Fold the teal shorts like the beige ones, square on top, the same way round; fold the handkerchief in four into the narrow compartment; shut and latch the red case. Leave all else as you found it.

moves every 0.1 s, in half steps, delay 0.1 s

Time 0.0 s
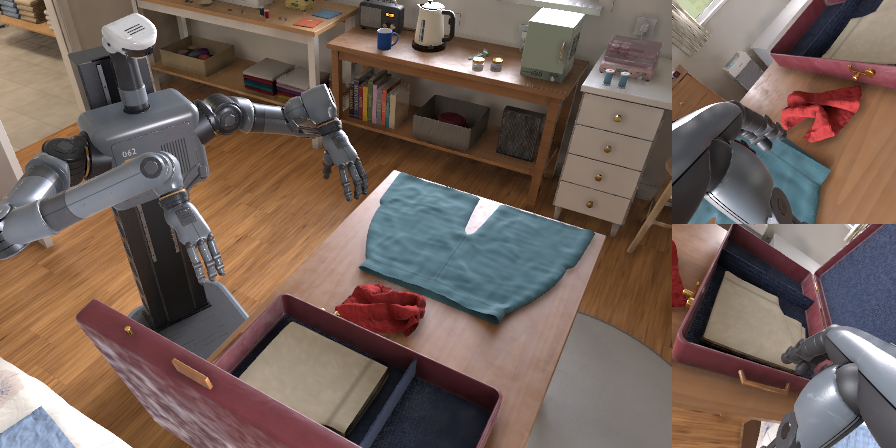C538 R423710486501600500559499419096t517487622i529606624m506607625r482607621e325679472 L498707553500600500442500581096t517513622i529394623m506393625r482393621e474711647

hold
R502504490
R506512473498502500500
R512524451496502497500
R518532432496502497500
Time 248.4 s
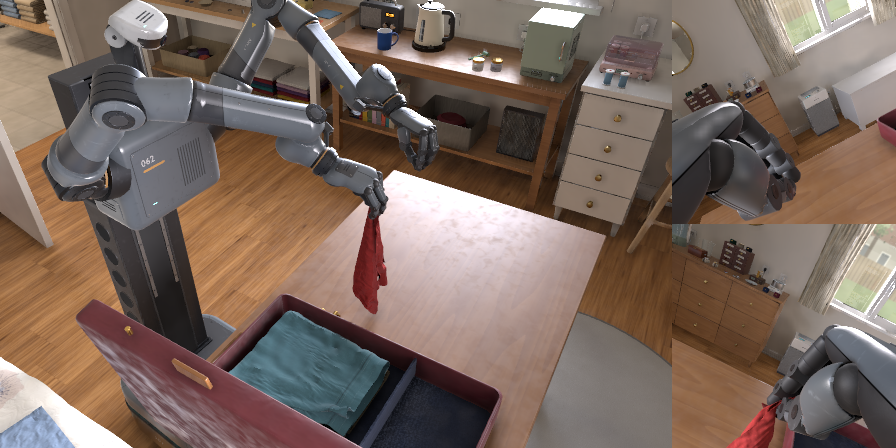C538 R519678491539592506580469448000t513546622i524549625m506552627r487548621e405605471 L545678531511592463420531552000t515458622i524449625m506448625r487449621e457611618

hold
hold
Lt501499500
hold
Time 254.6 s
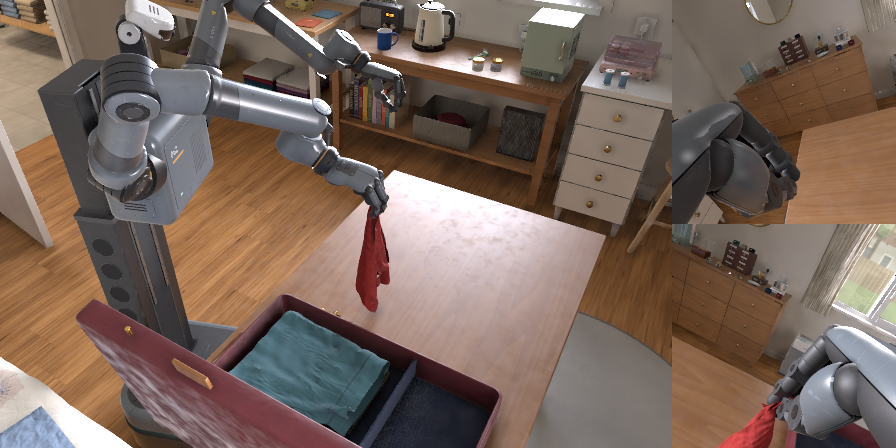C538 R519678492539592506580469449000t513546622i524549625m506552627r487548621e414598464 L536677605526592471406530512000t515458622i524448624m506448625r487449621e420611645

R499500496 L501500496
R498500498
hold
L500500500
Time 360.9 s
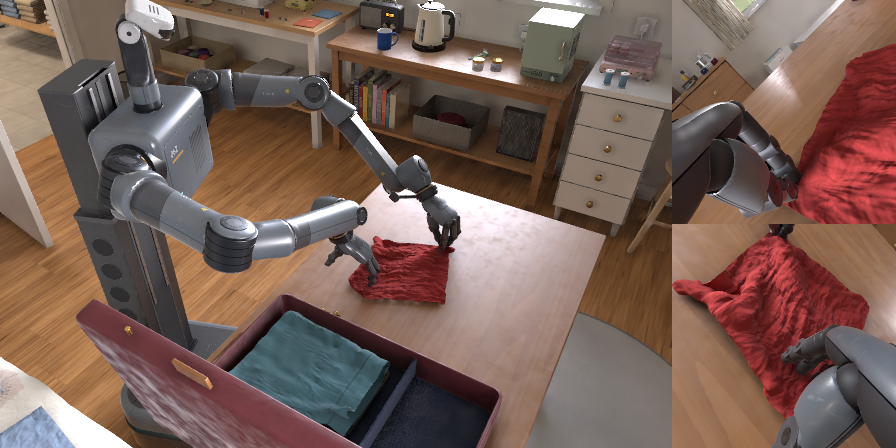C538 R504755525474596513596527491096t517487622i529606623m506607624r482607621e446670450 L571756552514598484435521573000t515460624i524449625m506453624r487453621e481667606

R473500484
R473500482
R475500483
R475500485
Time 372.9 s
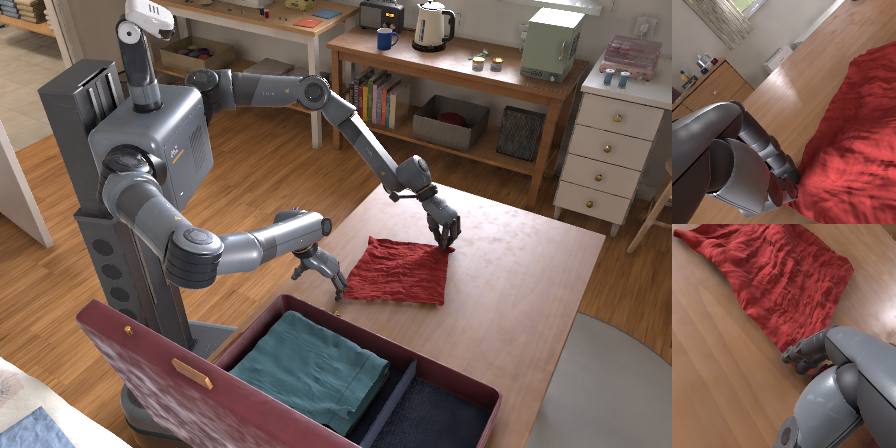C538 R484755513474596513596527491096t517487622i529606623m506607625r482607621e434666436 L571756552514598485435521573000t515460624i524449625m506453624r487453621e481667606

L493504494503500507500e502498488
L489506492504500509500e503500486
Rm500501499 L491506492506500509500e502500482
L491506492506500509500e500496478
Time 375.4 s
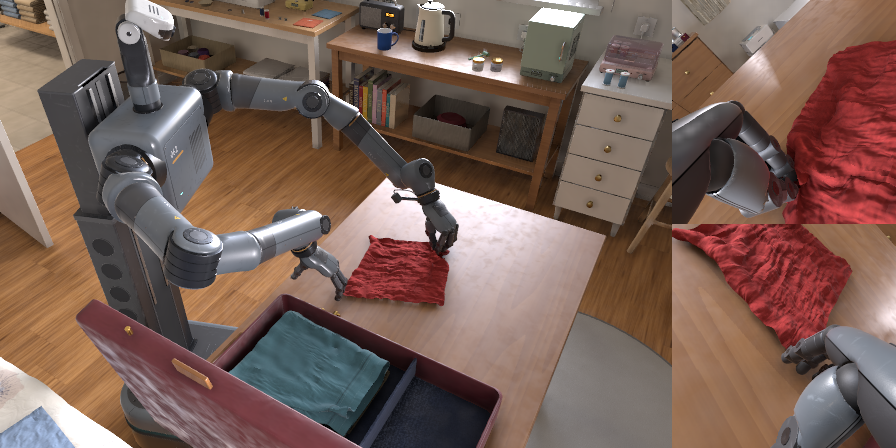C538 R484754512476596513596526490096t517487622i529606623m506607624r482607621e433665436 L568758550500600493433505574000t515460623i524449625m506453624r487453621e481668597

R500478498498504491500 L513502509e497520505
R500478498495504493500 L513502509500500498500e497522504
R502476498495502493500 L513502507498500498500
R502478498497502493500 L513502509
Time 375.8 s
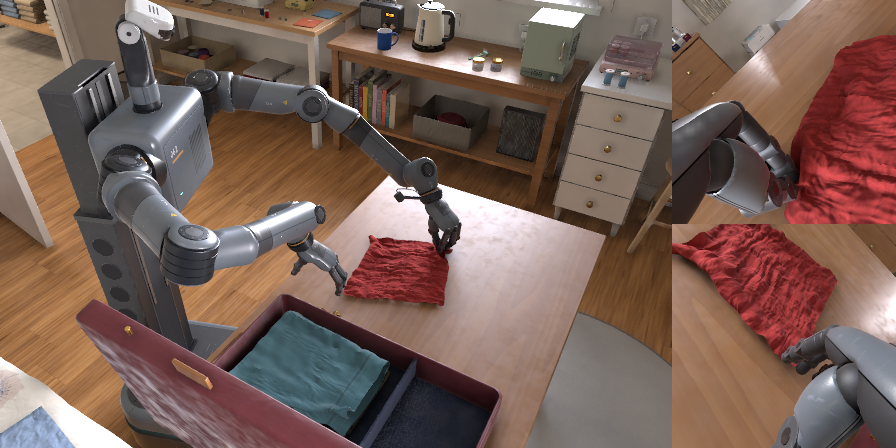C538 R484749512481598511597520487096t517487622i529606623m506607624r482607621e433662435 L570758551501600493434506575000t515460623i524449625m506453624r487453621e481673598

R502482500499502494500 L511502508
R500486500499502496500 L507502506
L504502503500500498500
Le501506506
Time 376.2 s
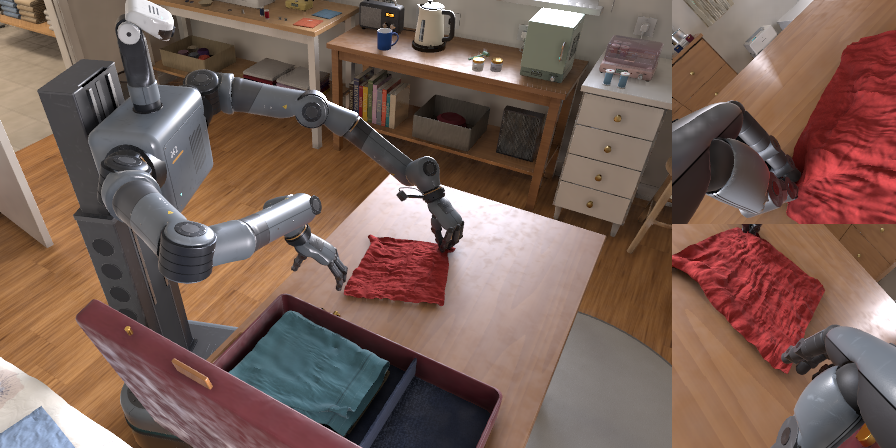C538 R484745512486598510598516486096t517487622i529606623m506607624r482607621e432660434 L572758552502600492434507574000t515460623i524449625m506453624r487453621e480675598

L502502500
hold
hold
hold
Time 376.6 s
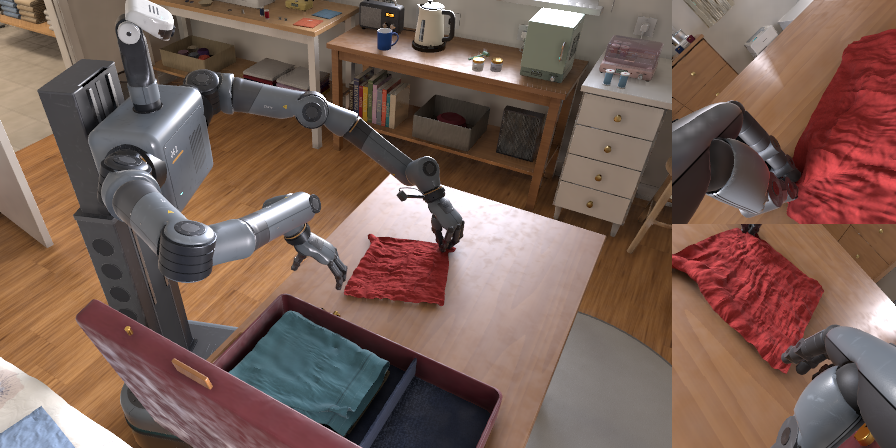C538 R484745512486598510598516486096t517487622i529606623m506607624r482607621e432660435 L572758552502600492434507575000t515460623i524449625m506453624r487453621e480676599

R502498498498502498500t500511502i500496501m500494500r500495500 Lt504484494i499512495m500503498r500498501
R504494499t500517502i499490501m500489500r501490500 Lt503497498i500499500m500493500r499488502
R504490499497502495500t500517501i499489501m500487500r501488500 Lt502517500i502483501m500479501r498478501
R505486495495504493500t500513500i499487500m500487500r501488500 Lt501526501i502476500m500468501r497469501
R505486495496504491500t500513500i499488500m500487501r501488500 Lt501529500i502476499m500473500r498479499
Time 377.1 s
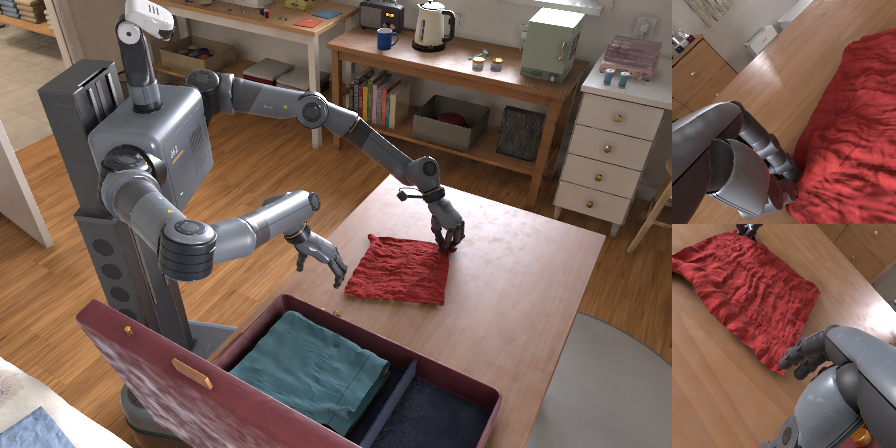C538 R485744511489599508598513484074t517505624i528595625m506595624r483595621e432659435 L572758553502600492434507574009t517466623i525441626m506440625r486436622e480676599

R505486495498504491500t500508500i499488500m500488500r501488500 Lt500524499i502483498
R505486495498506491500i500498500m500497500r501493500 Lt501517498i501492499m500496499
R505486495497506493500t500512499i500497500m500499500r500495500 Lt501511499
R505486497495504493500t500501500i500498500m500498500r500498500 Li500500501
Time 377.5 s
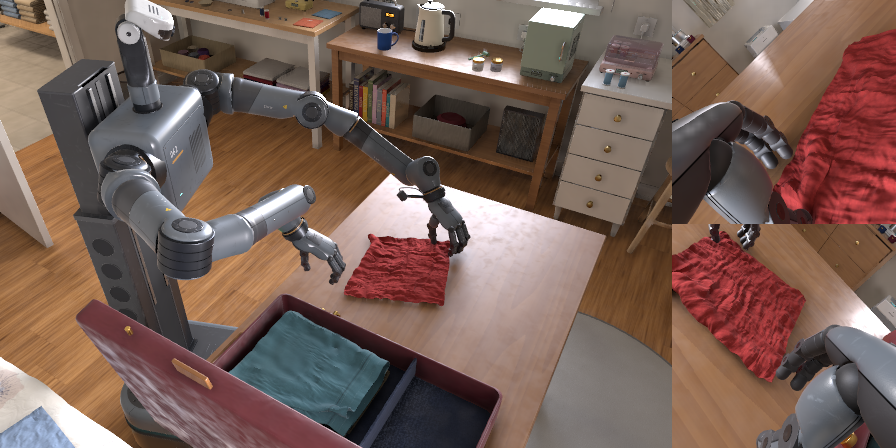C538 R486740510495600506598506480053t517514623i527584625m506584624r484583621e432658434 L572758552502600493434507575056t517492622i527420624m506420624r484420621e480676598

R505486497495504493500t500499500i500495500m500495500r500496500 Lt500502501
R505490497497504493500i500495500m500495500 Lt500499501i500501500
R505494497t500506500m500499500 Lt500498501m500500501
R502496498t501517497i499492499m500497499 Lt499497501
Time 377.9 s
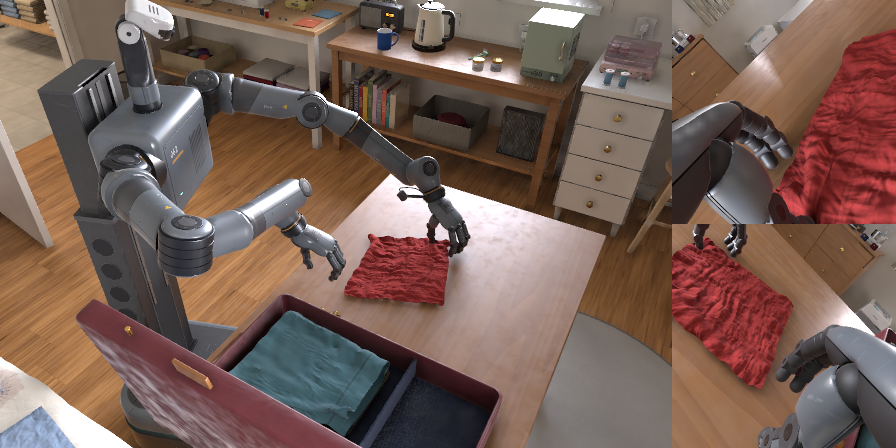C538 R488738509500600504597500477047t517516623i526579625m506579624r485579621e432657435 L572758552502600493434507575057t517494623i527420625m506420624r484420621e480675598

Rt500498500i500499500m500499500 Lt499496501
Lt499494501
Lt500494500
Lt500493500
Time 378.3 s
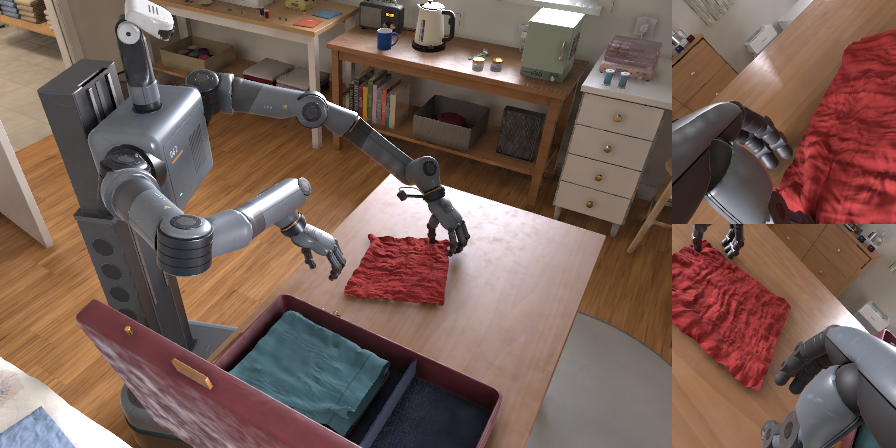C538 R488737509501600504597500477041t517520623i526576625m506578624r485579621e432657435 L572758552502600493434507574055t517492624i527420625m506420625r484420621e480675598

Ri500501500
Lt500495500
Lt500495500
hold
hold
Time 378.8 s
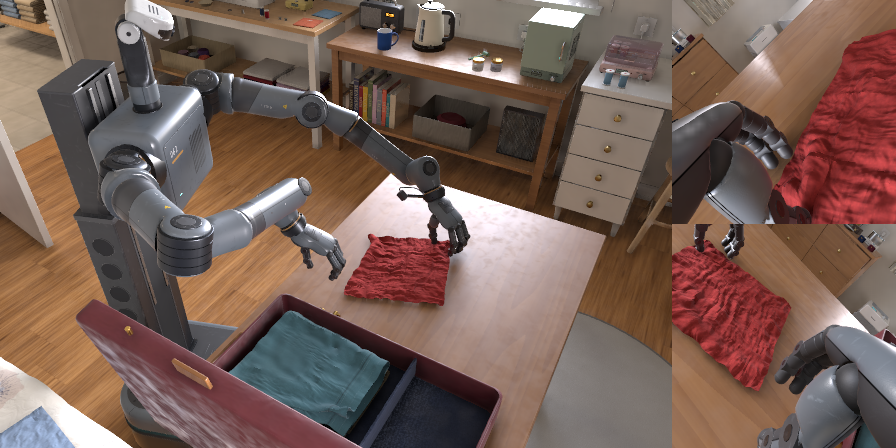C538 R488737509500600504597500477046t517516623i526578625m506578624r485579621e432657435 L572758553502600493434507574049t516485624i527420625m506420625r484420621e480675598

hold
L502498502498498498500t501498499
L503488505497496495500
L505474505495494493500t501500500e503472533
L505464505495492493500t500503500e498470540
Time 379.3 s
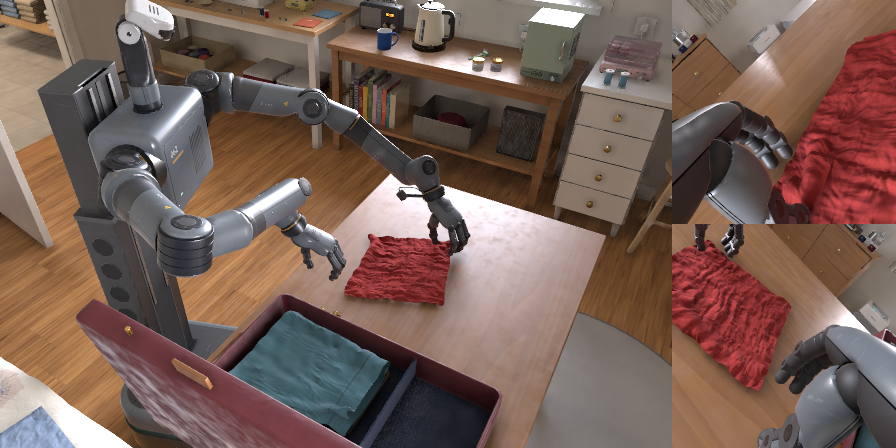C538 R488738509500600504597501477046t517516623i526578625m506578624r485579621e432657435 L573757553504600492432509573047t517483623i527420625m506420625r484420621e481671602

Re504494503 L503460505496492491500e500472543
L503462505496494491500t500502500
L503468505495494493500
L504478503497496495500
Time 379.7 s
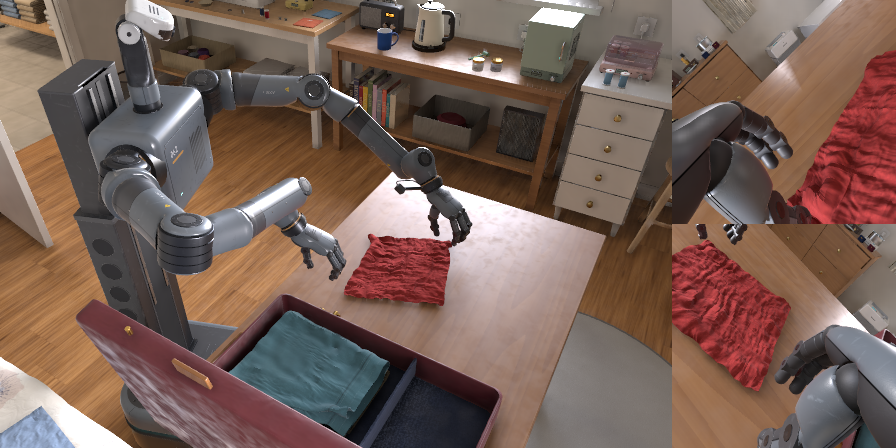C538 R488737509500600504597500477046t517516623i526578625m506578624r485579621e432656435 L573749554510599489429515569049t517486623i527420625m506420625r484420621e480667609

L502488500
hold
hold
hold
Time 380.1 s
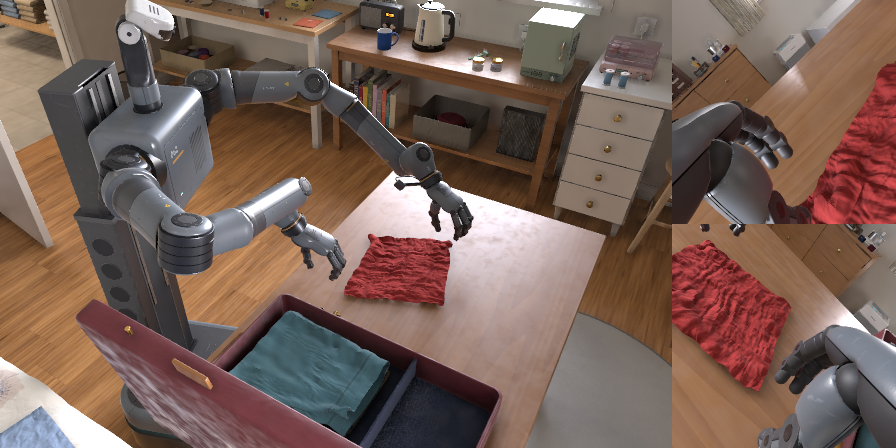C538 R488738509500600504597501477046t517516623i526578625m506578624r485579621e432656435 L574746554513598488428517568050t517486623i527420625m506420625r484420621e480665611

hold
R512500500t500502500i500498500m500498500r500498500 L492498500502496500500t500497500i500503500m500503499r500503500
R528500502t500504500m500499500 L484494499502494502500i500501500m500501499
R546502503498498500500t500502500m500498500r500498500 L476490499501492504500t500491500i500504500m500503500
R558504504t500504500i500497500 L470490498503488505500t500499500i500501500m500500501
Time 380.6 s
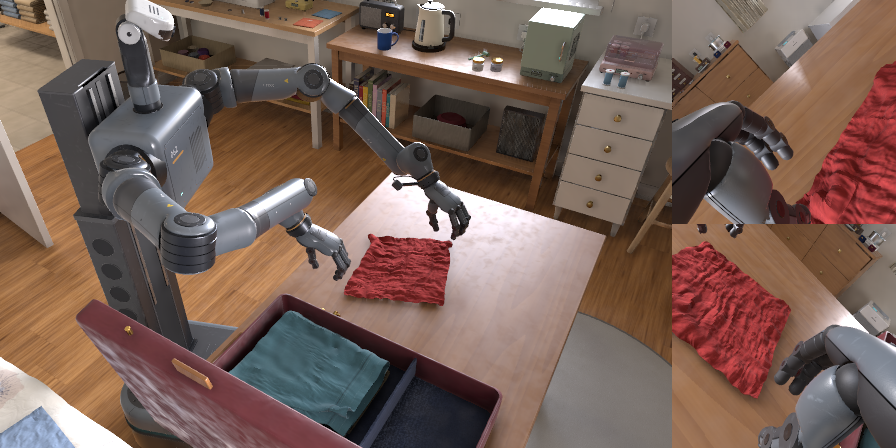C538 R494738509500600503597500478042t517518623i526576625m506577624r485577621e434657437 L571745554511599489425516565044t517482623i526422625m506422624r485423621e480660613

R561506502498498500500t500499500i500499500 L467492500505486505500t500494500i500505500m500503500
R561506502t500499500 L465494499505488505500t500502500i500501500m500502500
R561508500500496498500i500501500 L465496499505488505500
R561508502 L465498499503488505500
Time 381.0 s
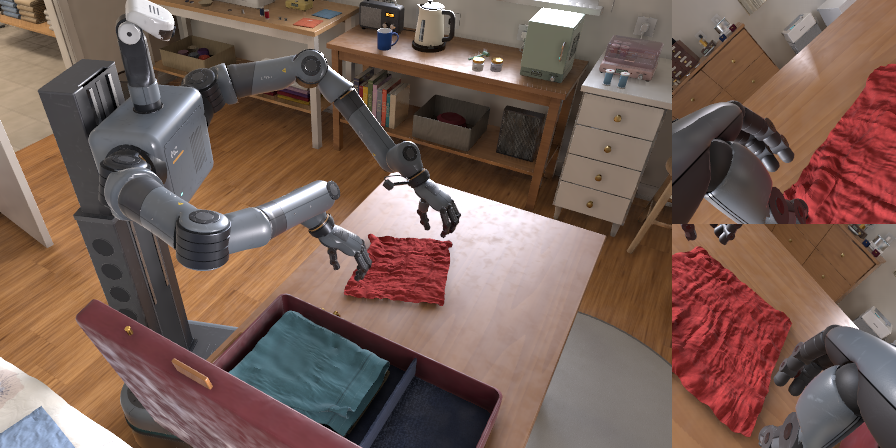C538 R506739510500600502598500479041t517518623i526575625m506576624r485576621e438659440 L564744554509599493420511558039t517480623i526425625m506424625r485423621e479653614

R559512502498498500500 L465500499503488505500i500499500
R559514502498498500500 L463504501503486507500
R559520502498496498500 L463508501503486507500
R557524501 L464512499503488505500
